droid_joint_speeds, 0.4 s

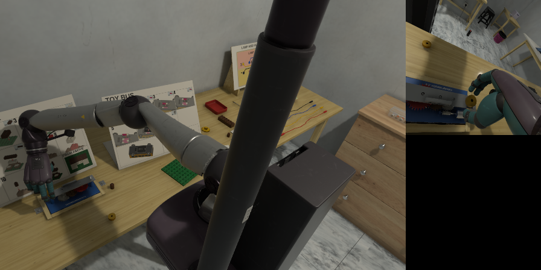R joints -5 94 68 40 137 -91 59, 542 283 833, 0 -1 -100, -94 35 0, 38, tips 15 20 124, 24 73 126, 7 73 125, -10 40 66, -22 39 60. Torso joints 756. Base. Camera -186 386 1621, 53 -59 -61, -65 -74 14

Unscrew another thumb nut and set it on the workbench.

[0.00, 0.00, 0.01, 0.00, -0.01, 0.01, 0.02, 0.60, 0.000, 0.000, 0.000, 0.000, 0.000, 0.000, 0.000, 0.000, 0.000, 0.000, 0.000, 0.000, 0.000, 0.000, 0.000, 0.000, 0.000, 0.000, 0.000]
